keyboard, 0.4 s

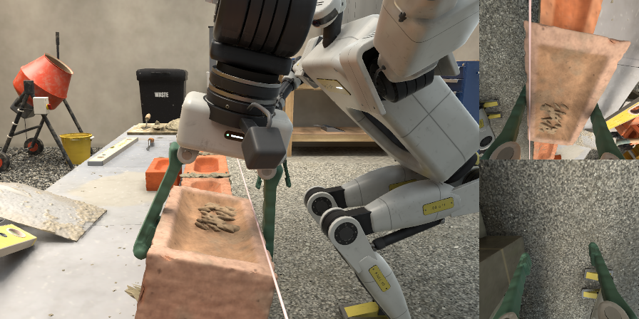R 153 482 1655, 0 100 0, 97 0 24, 124. L -34 187 388, -21 97 14, -98 -20 -7, 113. Camera 878, 0 22 98, 100 -1 0

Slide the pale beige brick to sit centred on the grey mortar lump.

L> a11 r11 s8 i1 l8 x9
